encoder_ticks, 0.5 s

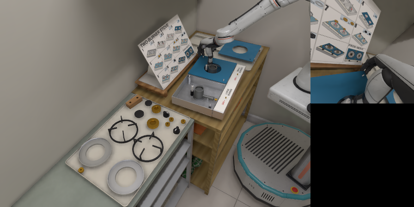R joints -34 21 114 -76 42 94, 615 243 74, 9 -3 -100, 95 -31 9, 91, tips 21 10 177, 34 123 178, 9 123 178, -14 61 79, -31 59 72. Torso joints 494. Base. Camera -246 1172 942, 61 -36 -71, -58 -81 -8
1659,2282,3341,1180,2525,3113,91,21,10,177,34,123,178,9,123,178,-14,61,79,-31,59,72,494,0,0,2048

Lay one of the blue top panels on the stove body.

1659,2283,3344,1178,2522,3117,95,21,7,177,35,126,178,8,125,178,-14,60,79,-31,59,72,494,0,0,2048
